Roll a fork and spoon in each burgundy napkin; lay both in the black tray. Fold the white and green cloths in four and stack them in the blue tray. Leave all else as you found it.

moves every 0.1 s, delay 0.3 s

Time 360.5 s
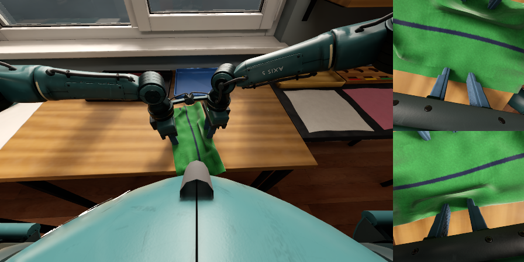C552 R508605334484599497478500598032e579519309 L479606327513599504522501402032e402536304 E500552

hold
hold
L500504500
R500504500
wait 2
R501504500500500500492 L500504500499500500492
R501503500
R501503500499500499492
R500504500 L500503499499500500492
R500504499500500500492
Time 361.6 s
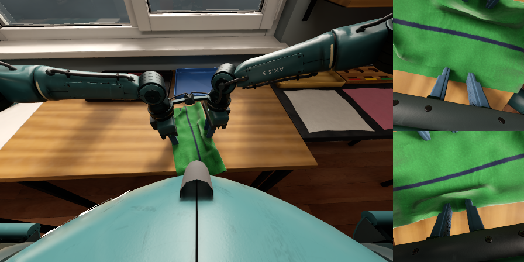C552 R508606334484599497478499598024e579519309 L479606328513599504522500403024e402536304 E500552

L499504499500500500493
R501503499499500500496
L499504500499500500496
R501504500499499500497
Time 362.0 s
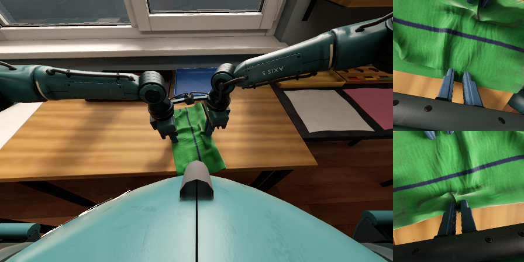C552 R508606334484599498478499598010e579519309 L479606327514599504522500403010e401536304 E500552

L499504500500500500497
hold
hold
L499504499499500501500
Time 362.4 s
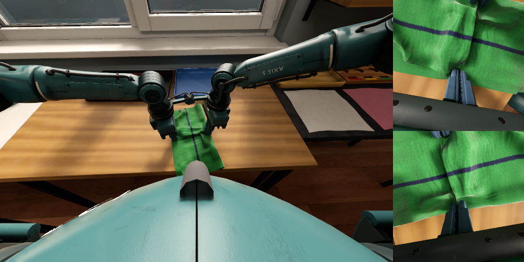C552 R508606334484599497477500597003e579519309 L479606327514599504522500402002e401536304 E500552

hold
hold
hold
hold
hold
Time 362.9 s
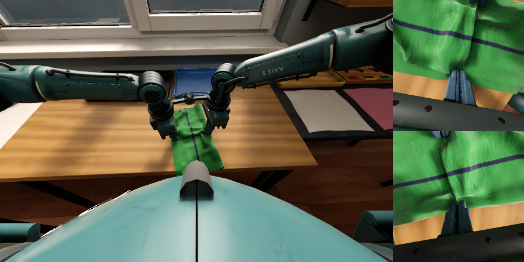C552 R508606334484599497477500597003e579519309 L479606327514599504522500402002e401536304 E500552

L499505499
hold
hold
L499504499
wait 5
L499505499
hold
hold
R501501500 L499502499
R501498500 L499499499
R501493500 L499494500
R501488500 L499489500
R501484500 L499484500
R501481500 L499482500
R500481501 L499481499
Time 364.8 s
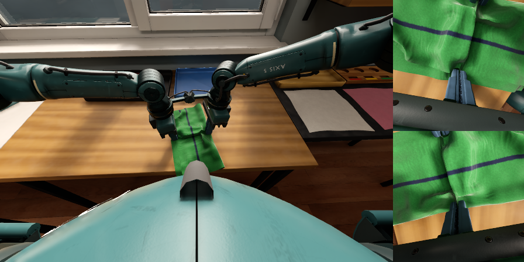C552 R509603334484599496477500597003e580518308 L479604327514599503522500402002e401535303 E500552

R500481501 L499481499
R501481501 L499480500
R502480501 L499481500
R501481501 L500481500
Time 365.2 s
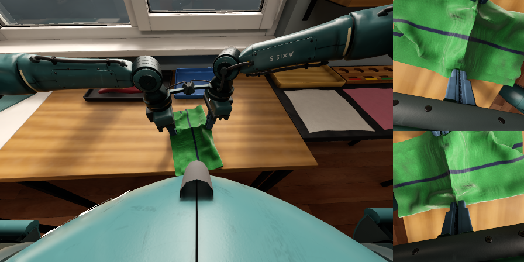C552 R509594334484599496477500597003e581514307 L479595327514599503522500402002e400531302 E500552

R501481501501501499500 L499481501e501487499
R501481501 L499481501
R501480501 L499481501
R501480502 L499481501
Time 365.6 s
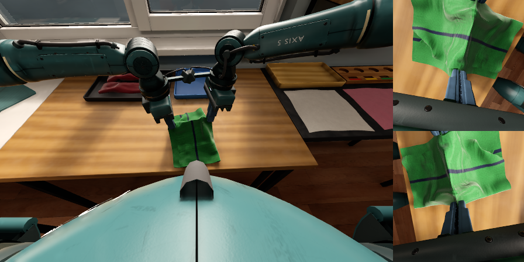C552 R509585334484599497478500597003e583510305 L479586327514599503522500402002e400527302 E500552

R501481502e499490496 L499481501
R501481502e499490496 L499481501
R501481502e500491496 L499481501
R501481502e500492496 L499481501
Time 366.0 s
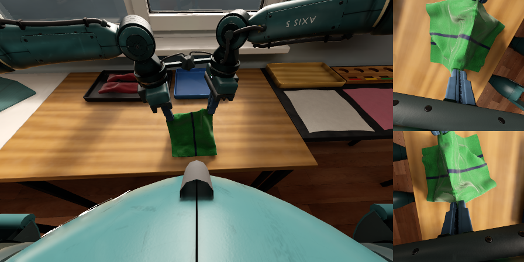C552 R509577334484599497478500598003e583506303 L479578327514599503522500402002e400523301 E500552

R502481502e500492496 L499481501
R502484502 L499484501
R501486501 L499487500
R501490501 L499491500
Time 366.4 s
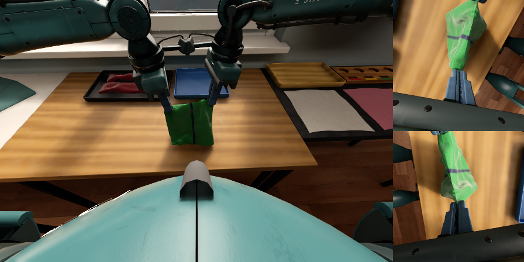C552 R509568335484599497478500597003e583502301 L479569328514599503522500402002e400519301 E500552

R501493501 L499493501
hold
hold
hold
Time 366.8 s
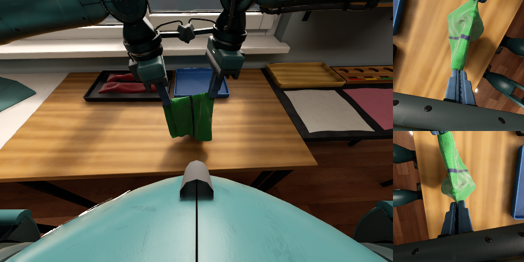C552 R509563335484599497478500597003e583501301 L479564328514599503522500403002e401517300 E500552

R503500501500502499500 L501500502500502501500
R506499501500504499500 L504499504500504501500
R507499501500504500500 L506499505500504500500
R506499501500504500500 L506500505500504500500
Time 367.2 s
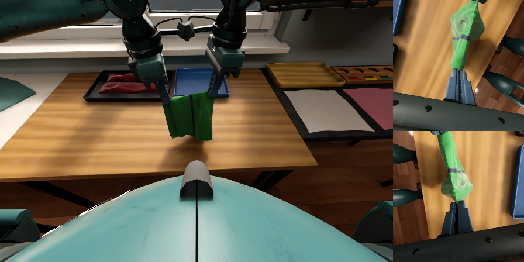C552 R509563335484599497479500598003e583501301 L479564328514599503521500402002e401517301 E500552

L503500504
hold
hold
hold
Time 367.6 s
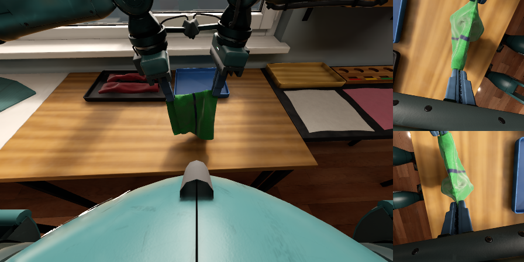C552 R511562335484599497484500599003e585500299 L481563330514599502516500401002e404517302 E500552

B504500500
B516500500
L500501501 B531500500
B542500500
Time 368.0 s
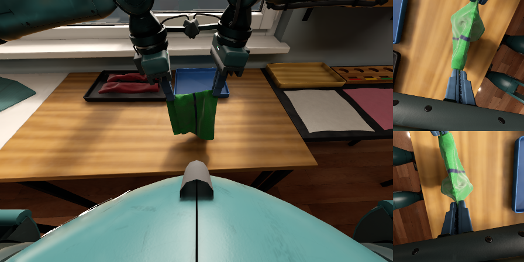C552 R511562335484599498484500599003e585500300 L481563331514599502516500401002e404517302 E500552

B543500500
B535500500
L500499498 B519500500
hold
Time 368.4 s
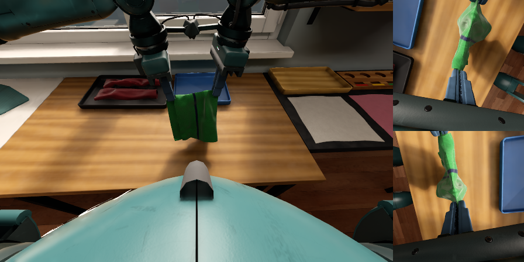C552 R511563335484599497484500599003e585500299 L481564330514599502516500401002e404517302 E500552

hold
hold
hold
hold
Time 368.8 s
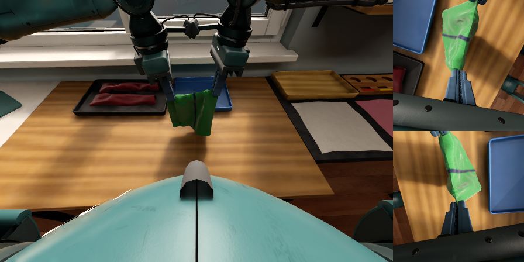C552 R511562335484599498484500599003e585500300 L481563330514599502516500401002e404517302 E500552

hold
hold
hold
hold
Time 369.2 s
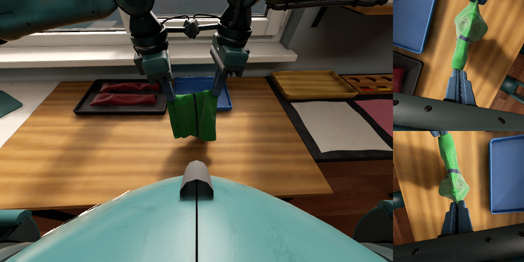C552 R511563335484599498484500599003e585500300 L481563330514599502516500401002e404517302 E500552

hold
hold
R500500500
hold
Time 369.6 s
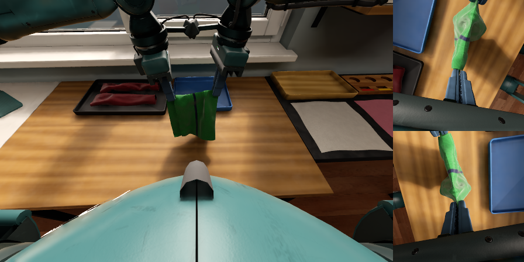C552 R511563335484599497484500599003e585500300 L481563330514599502516500401002e404517302 E500552

hold
hold
hold
hold
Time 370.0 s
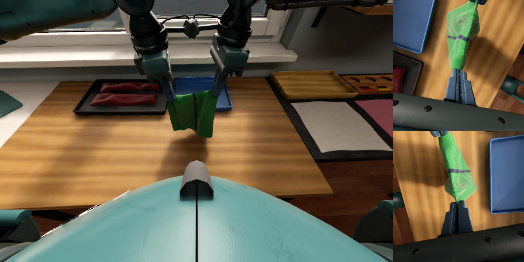C552 R511563335484599497484500599003e585500300 L481563330514599502516500401002e404517302 E500552

hold
hold
hold
hold
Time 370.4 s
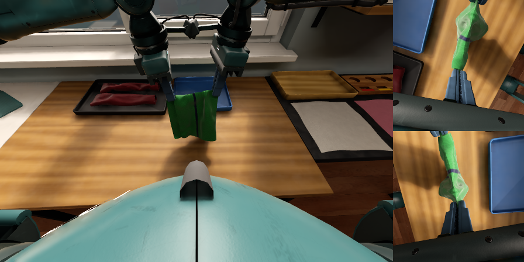C552 R511563335484599497484500599003e585500300 L481563330514599502516500401002e404517302 E500552

hold
hold
hold
hold
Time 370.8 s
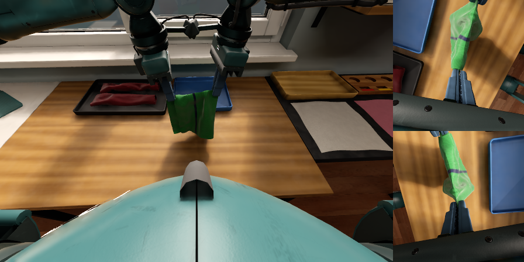C552 R511563335484599497484500599003e585500300 L481563330514599502516500401002e404517302 E500552

hold
hold
hold
hold
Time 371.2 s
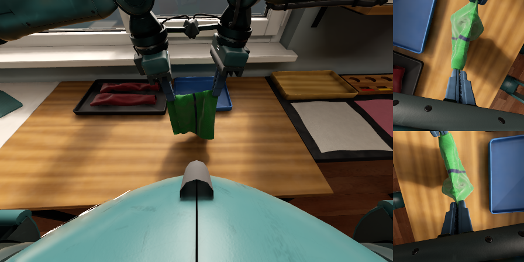C552 R511563335484599497484500599003e585500300 L481563330514599502516500401002e404517302 E500552

hold
hold
hold
hold
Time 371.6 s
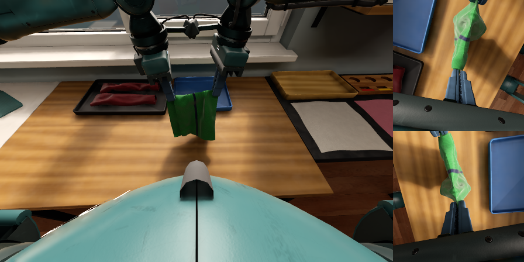C552 R511563335484599497484500599003e585500300 L481563330514599502516500401002e404517302 E500552

hold
hold
hold
hold
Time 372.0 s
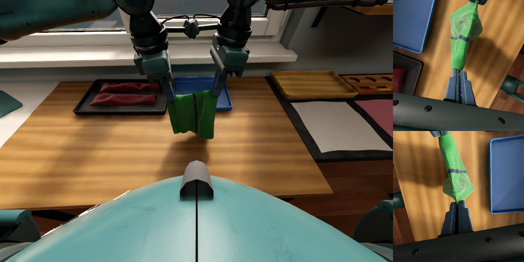C552 R511563335484599497484500599003e585500300 L481563330514599502516500401002e404517302 E500552

R501500502 L501500502
R502500504501501500500 L501500504501501500500
R502501506 L502500507
R502500508502501500500 L502500508501501500500
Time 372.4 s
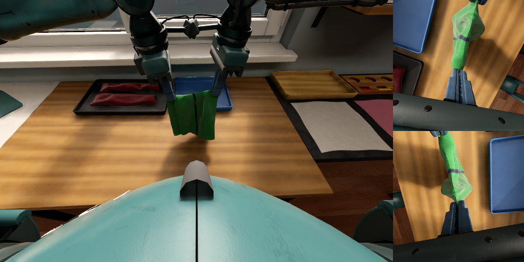C552 R511563335484599498484500599003e585500300 L482563331514599502516500401002e404517302 E500552

R503501510502502500500 L502501510502501501500
R504500512502502500500 L503501512502502501500
R505501514503502500500 L504500514502502500500
R505501515504502500500 L504501515503502500500
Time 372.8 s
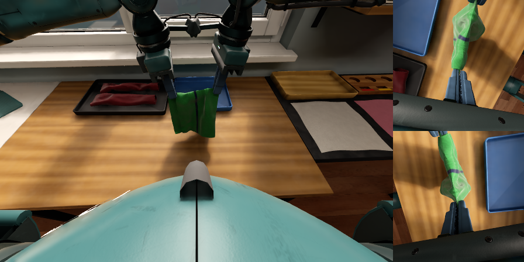C552 R512563339484599500486498599003e585501300 L482563334514599504514502401002e406517303 E500552

R505502516504503501500 L504501517504502501500
R506503518504503501500 L505502519504502501500
R506505519505503500500 L505504520504503500500
R506506519506503500500 L505505520505503500500
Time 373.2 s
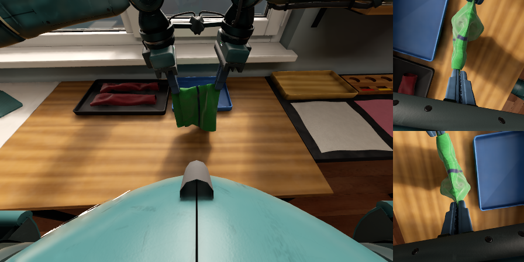C552 R514563345484598505489493599003e585502300 L484564341513599508511506401002e409518305 E500552

R505506519506503500500 L505505520506503501500e508499503
R505506519507503500500 L505505520506503501500
R504507518507502500500 L504505520506502500500
R503509518506501501500 L503507519506501500500
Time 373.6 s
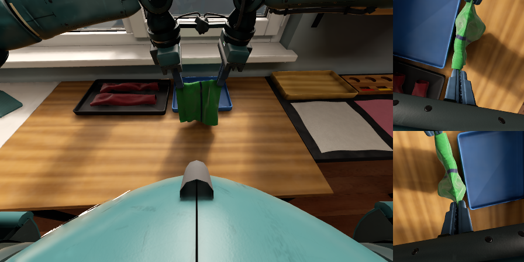C552 R517566354483598514494485599003e585504301 L487566350513598514507513401002e413519307 E500552

R501510518506500501500e497502502 L502509519506501500500
R500510517507500500500e497502502 L501510519507501500500
R500509517507500500500e497504503 L500511518507500500500
R500510517507500501500 L500511518507500500500
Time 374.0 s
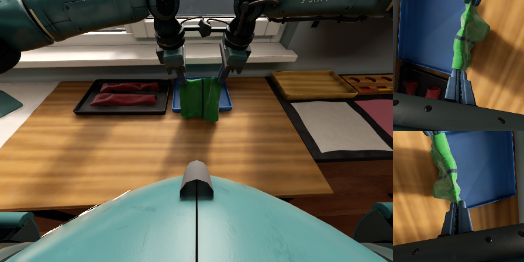C552 R518570362483596523496476597003e585505302 L488569358513597522504522402002e416520308 E500552

R500511517507500500500 L501511518507500501500
R500511517507500500500 L501511518507500501500
R500511517506500500500 L500511517507500500500
R500511517505500501500 L500511517506500500500
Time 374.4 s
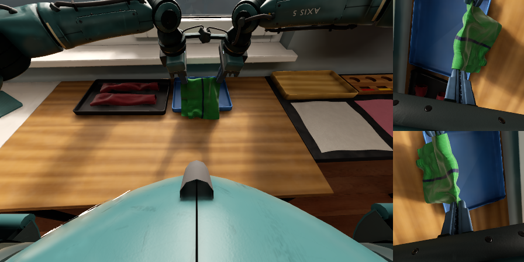C552 R518574369483593533495466594003e583507304 L488574367512594532504532405002e417523309 E500552

R499512516505500501500 L500512517505500500500e504505502
R500511516505500500500 L500512517505500500500e505503502
R500512516504500500500 L500512517505500500500
R500511516504500500500 L500512516504500500500
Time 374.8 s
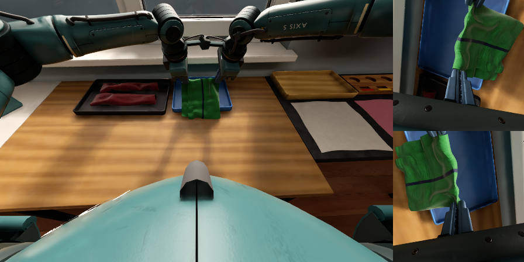C552 R518579377482590541496458591003e581511306 L488579374512591540504540408002e419526310 E500552

R500511516504500500500 L500512516504500500500
R500511515504500500500 L500512517505500500500
R500512516505500500500 L500512517505500500500
R500512516504500501500 L501512516504500500500
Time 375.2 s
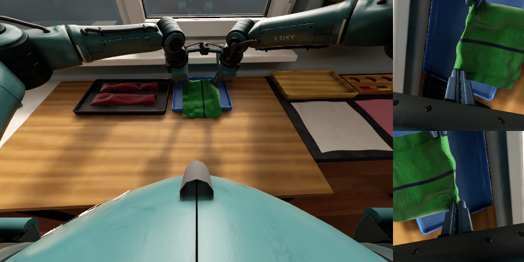C552 R518584384482587546496453588003e579515308 L488584382512588546504546411002e421529311 E500552

R500513515503500501500 L500513516503500500500
R500512514 L500513515502500500500
R500513514 L500513515502500500500
R499512514501500500500 L500513514
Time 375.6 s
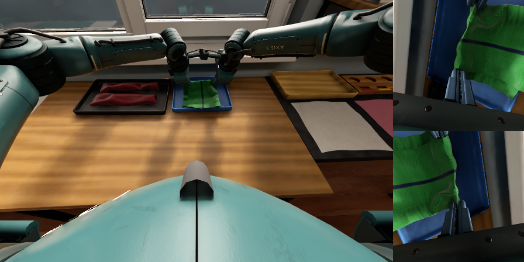C552 R518590391482584550496448585003e576520310 L488590389512585551504551414002e425533313 E500552

R500511513 L501512513501500500500
R500510511 L500511512
R500510509 L500509510
R500508508501500500500 L500508509
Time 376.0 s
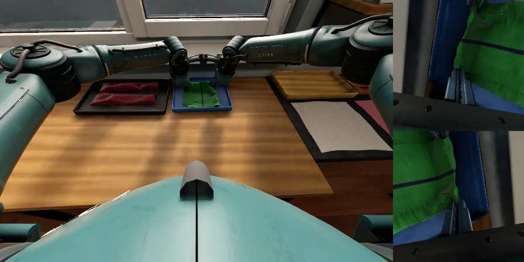C552 R518595397482584551496447585003e572526312 L488596395512585552504552415002e430538313 E500552

R500507507 L501507508501500500500
R500505507 L500506507
R499505505 L500505505
R500503504 L500503504
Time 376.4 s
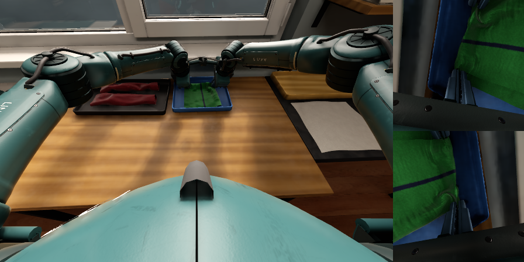C552 R518599401482584552496447585003e569531313 L488599399512584553503553415002e434541314 E500552

hold
R500501501
hold
hold
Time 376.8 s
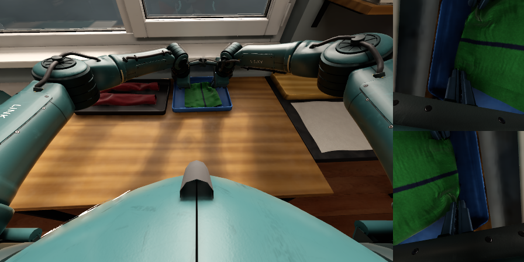C552 R518600402482584552496447585003e567533314 L488601401512584553503553415002e435542314 E500552

hold
hold
L500500500
R500500499
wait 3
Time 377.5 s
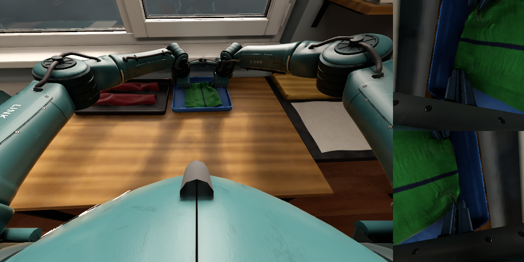C552 R518600402482584552496447585003e567533314 L488601401512584553503553415002e435542314 E500552

R500500501500500500523 L500500500500500500524
hold
hold
hold
hold
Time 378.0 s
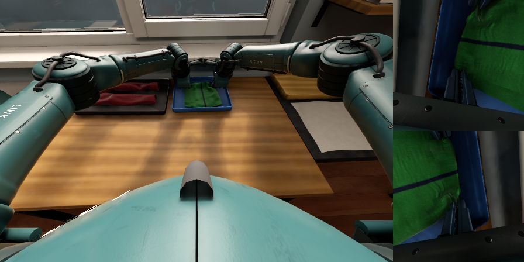C552 R518600402482584552496447585012e567533314 L488601401512584553503553415013e435542314 E500552

hold
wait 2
R500495499 L500495498
R501490497 L499490497
R502483496 L498483496e493487500
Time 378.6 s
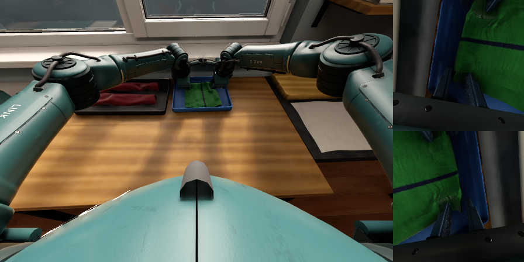C552 R518600402482584552496447585026e567533314 L488601401512584553503553415026e435542314 E500552

R503479494 L497480493
R504476490498500500500 L496477489498500500500
R505476486497500500500 L495477486496500500500
R504476483496500500500 L496476483496500500500
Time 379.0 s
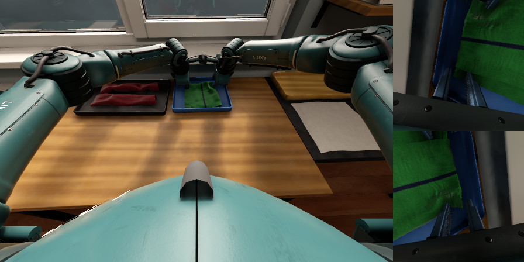C552 R519595401482584552496447585026e570528313 L487595399512584553503553415026e432538314 E500552

R505477481495501499500 L496477481496500500500
R505478481495501499500 L495478481495500500500
R505480480494500499500 L495480479494500500500
R506483477492500498500 L494482477492500501500e491484496
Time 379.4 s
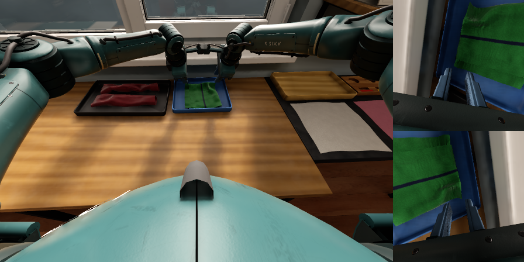C552 R521584393483587547496452587026e576520310 L485585392512587548504548413026e425532313 E500552

R506485475491501497500e504485493 L493485475490499502500
R507487475490501496500 L494487474490499502500
R507487475490501496500 L493487474490499502500
R506488477491501497500 L493488476490499502500
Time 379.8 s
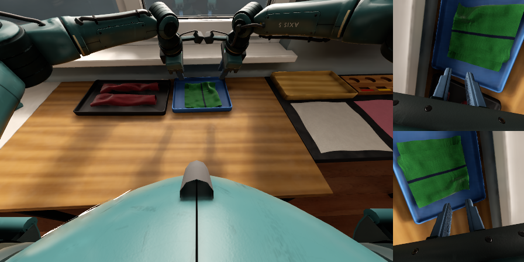C552 R523575383485592537496462592026e580512307 L483576382510592538504538408026e421525311 E500552

R505489479492501497500 L495489478491499502500
R504492484493501498500 L496492483493500502500
R503495489495501499500 L497495489496500501500
R502497495 L499498495
